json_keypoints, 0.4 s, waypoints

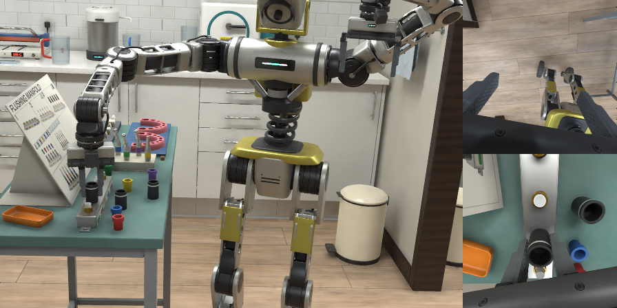R 563 -353 62, -1 0 -100, -52 86 0, 29. L 337 272 390, 0 0 -100, 0 -100 0, 110. Base. Camera 1832 334 626, -92 -24 -30, -27 96 5
{"right": {"points": [563.3, -353.1, 182.3, 575.3, -374.1, 62.3, 549.9, -332.2, 62.4]}, "left": {"points": [337.1, 272.0, 509.7, 337.3, 207.0, 389.7, 337.1, 337.0, 389.7]}, "base": [0.0, 0.0, 0.000]}

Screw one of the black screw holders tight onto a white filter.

{"right": {"points": [563.9, -353.0, 183.4, 579.1, -378.3, 63.4, 548.9, -327.6, 63.4]}, "left": {"points": [337.5, 272.2, 509.5, 337.6, 207.2, 389.5, 337.5, 337.2, 389.5]}}
